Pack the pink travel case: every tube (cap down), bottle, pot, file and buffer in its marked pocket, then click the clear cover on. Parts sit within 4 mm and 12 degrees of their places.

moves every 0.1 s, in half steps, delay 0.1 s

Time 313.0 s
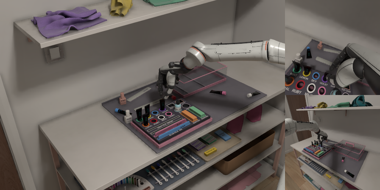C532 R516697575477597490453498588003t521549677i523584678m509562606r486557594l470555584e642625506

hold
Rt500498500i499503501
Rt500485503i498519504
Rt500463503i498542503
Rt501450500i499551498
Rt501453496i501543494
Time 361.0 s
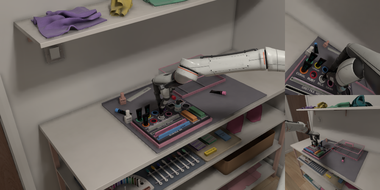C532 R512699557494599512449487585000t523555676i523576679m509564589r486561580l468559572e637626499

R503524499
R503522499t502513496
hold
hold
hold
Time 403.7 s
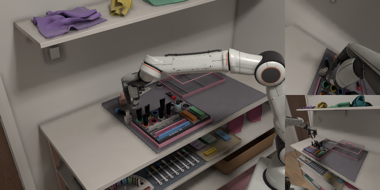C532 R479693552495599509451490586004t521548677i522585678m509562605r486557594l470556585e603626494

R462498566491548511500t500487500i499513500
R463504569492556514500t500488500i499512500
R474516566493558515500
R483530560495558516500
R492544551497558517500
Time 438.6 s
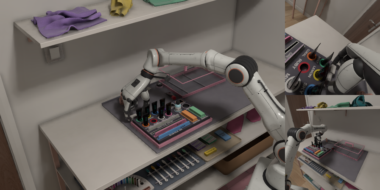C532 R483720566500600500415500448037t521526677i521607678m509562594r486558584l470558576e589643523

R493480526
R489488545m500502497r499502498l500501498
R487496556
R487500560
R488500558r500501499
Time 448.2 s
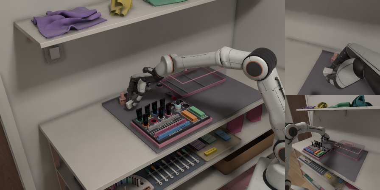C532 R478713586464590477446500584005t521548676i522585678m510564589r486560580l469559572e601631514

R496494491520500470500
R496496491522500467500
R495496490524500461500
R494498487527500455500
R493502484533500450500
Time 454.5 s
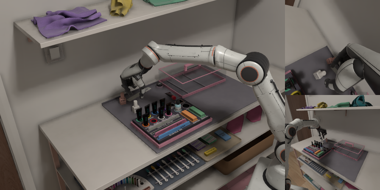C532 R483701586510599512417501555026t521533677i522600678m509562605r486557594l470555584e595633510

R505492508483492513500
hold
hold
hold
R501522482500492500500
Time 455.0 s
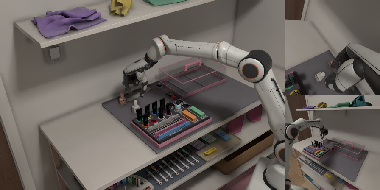C532 R483700587500600500413500549026t521533677i522600678m509562605r486557594l470555584e598633514

R501544468500486500500
R501552475500490500500
R502540492
R503522499
hold
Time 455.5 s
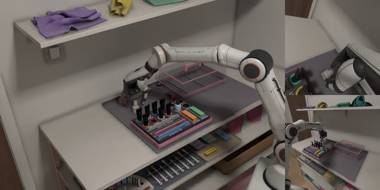C532 R483710582500600500410500543026t521533677i522600678m509562605r486557594l470555584e598632513

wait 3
R500498500
hold
R501498498
R501498498
hold
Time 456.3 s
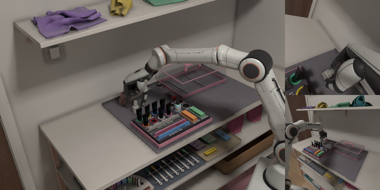C532 R483711582500600500410500543026t521533677i522600678m509562605r486557594l470555584e598633513

hold
Rt500505500i500494500
hold
Rt500505500i500493500
Rt500504500i500493500
Rt500504500i500493500
Rt500504500i500493500
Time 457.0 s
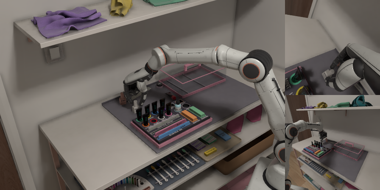C532 R483711582500600500410500543016t522539677i522592679m509562605r486557594l470555584e598633513

Rt500504500i501493500
Rt500504500i501493500
Rt500505500i501493500
Rt499505500i500493499
Rt500505499i501493498
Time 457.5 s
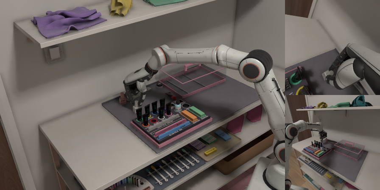C532 R483711582500600500410500543006t522545677i523582679m509562605r486557594l470555584e598633513

Rt501514495i502485494m500500496r500501496l500501497
Rt502523492i504477490m500499495r500500496l501500496
Rt503525491i505475489r500500496l501501496
Rt503525492m500500495r500500496l501501496
Ri504475490m500500495r500500496
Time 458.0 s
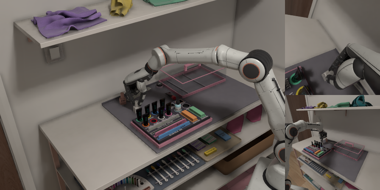C532 R483711582500600500410500543002t521547676i524579678m509561601r486557590l470556581e598633513

Rm500500496r500501496l500501497
Rt504524492m500500496r500501496l500501497
Rt505524492m500500496r499501496l500501497
R503492499m500500496r499501496l500501497
R503480499m500501496l500501497
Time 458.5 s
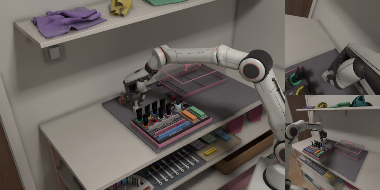C532 R483711582500600500410500543002t520547676i525580679m509562594r486558583l470558575e598633513

R503478499t505524492r500502498l500501498
R501486498
Rm500502499r500502498
hold
hold
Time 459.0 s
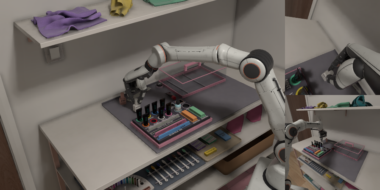C532 R483708582500600500410500543003t521547676i525580679m509564589r486560580l469559572e598632513

R535488505501500505500t506524492
R569478509501500510500
R592470511502500513500
R599472511503500514500
R599472511502502513500
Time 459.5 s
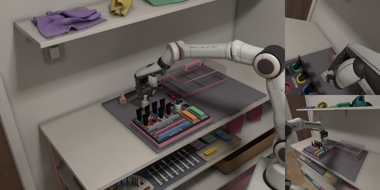C532 R497703584492600502410492542003t522547676i525580679m509564589r486561579l469559572e609626508

R600474509502502513500
R600476504502502513500
R596480495500502512500
R584486485500500507500
R567492478501500505500
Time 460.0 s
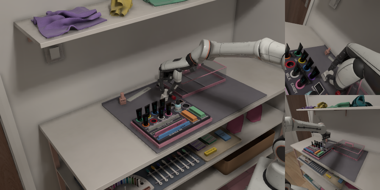C532 R522697585479598505413479544003t522547676i525580679m509564589r486561579l469559572e628620494

R536498482
R511500493t506524492
hold
hold
R501508498
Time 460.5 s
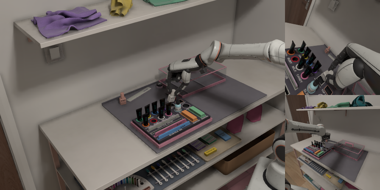C532 R529697582477597505413477544004t524547676i525580679m509564589r486561579l469559572e634619488

R500516496
R500520496
R500518496502502501500
R499516497
R501512498
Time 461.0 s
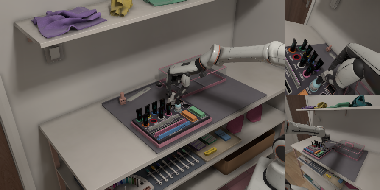C532 R529701581477597506413477544004t524547676i525580679m509564589r486561579l469559572e634619488

R505508499
R510504499
R510500499
R507500497499500497500
R496502500496498488500
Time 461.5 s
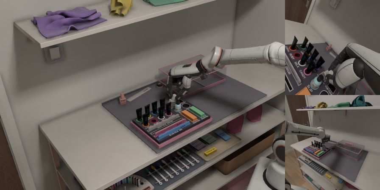C532 R530703581477597506413477544004t524547676i525580679m509564589r486561579l469559572e634619488

R485504502493498477500
R480508506492500472500
R480510506493500473500
R486510503496500484500
R495506501
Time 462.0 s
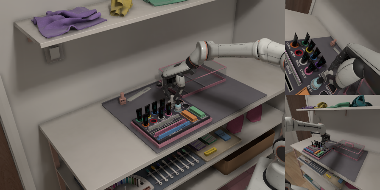C532 R526705582497600500410497544004t523547676i525579679m509564589r486561579l469559572e627620495

hold
R501498498
hold
hold
Rt503513497i501487496
Rt501500500i500499500
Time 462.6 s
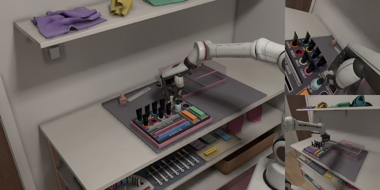C532 R526706582498600500410498544004t523547676i525580679m509564589r486561579l469559572e626621496

Rt500499500i500501500
Rt500498500i500501500
Ri500502499
Rt500498499i500502499
Rt499493500i498511499m500497504r500500504l501498504
Rt499487500i497516500m500499505r500498505l500498504
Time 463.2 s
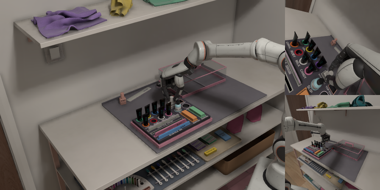C532 R526706582498600500410498544008t523544676i525583678m509564589r486561579l469559572e626621496

Ri497514500m500499510r500497510l501498508
Rt499495500m500501507l501498506
Rt500501500m500500504r500500505l500500504
Rt500501500m500500503r500500503l500500502
Rt500501500m500500503r500500503l500500503
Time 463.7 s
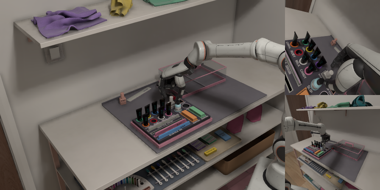C532 R526706582498600500410498544027t522533676i522600678m509563599r486558590l469556581e626621496

Rm500500503
R501490498m500500503r500499502
R501470498m500500503
R502452501
R502446501m500500502
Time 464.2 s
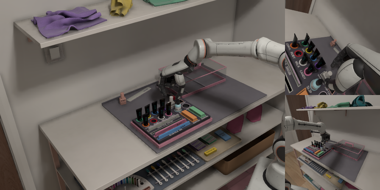C532 R526702582498600500410498544026t522533676i522600678m509562604r486557594l469556584e627620496

R503452499
R501458498
R500470500
hold
hold
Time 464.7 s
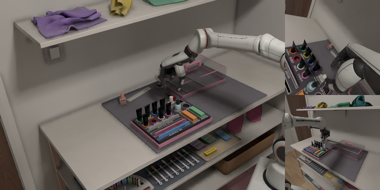C532 R526691582498600500410498544026t522533676i522600678m509562605r486557594l469556584e628620495

hold
R501498498
R503502507504506498500t500504500i500495500
R504508521511516493500
R506516536517526487500t500504500i500495500
R505520545522532483500t500504500i500495500
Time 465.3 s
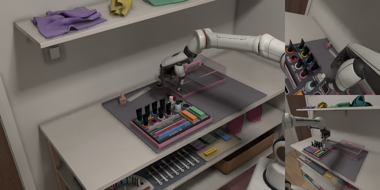C532 R527692584500600503413499549021t522536676i522596678m509562605r486557594l469556584e627620495

R505520550526534481500i500495500
R504522551525536478500t500503500i500495500
R505524554524536475500t500504500i500495500
R504524559524538472500i500494500
R504524559524538472500t499504500i500494500
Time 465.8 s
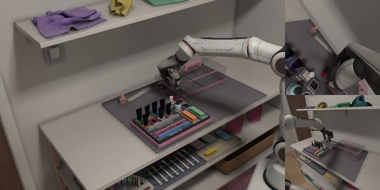C532 R529698599523596519433501575013t522541676i522589678m509562606r486557594l469556584e619622499

R503524558521536473500t499504500i500494500
R501522552517532473500t500504500i501494500
R503518542512524477500t500504500i501494500
R503512525508516484500t500504500i501494500
Rt500504500i501494500
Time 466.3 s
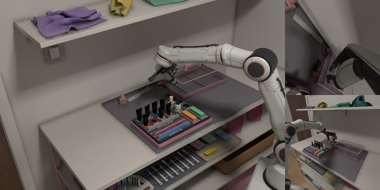C532 R531704614550584521460501592002t521548676i523580679m509562606r486557594l469556584e600631511

Rt500504500
Rt500504500
Rt500504500
R500510500t500505500
R500534496t500505500
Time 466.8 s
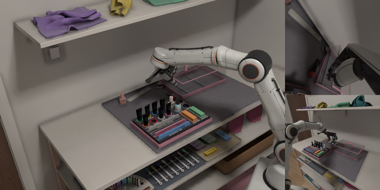C532 R532704615553582521463500593000t522554677i524574679m509562606r486557594l469556584e597633513

R501554494t500505500
R501556494t500503499i500496499m500500499r500500499l501500500
R499546495m500500497r500501498l501500499
R496532495i500496499
R490520494t500504499i501496499m500500497r500501497l500500498
